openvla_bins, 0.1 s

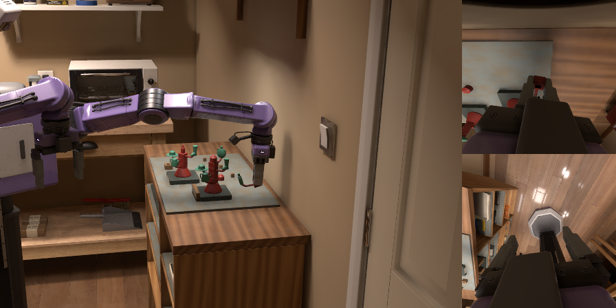R -428 60 1454, -2 96 29, -74 18 -64, 94. L 85 83 1857, -7 95 29, 3 29 -96, 23. Camera 696, 2 -96 -29

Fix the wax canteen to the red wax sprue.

128 128 128 128 128 128 255 127 109 123 127 145 136 36
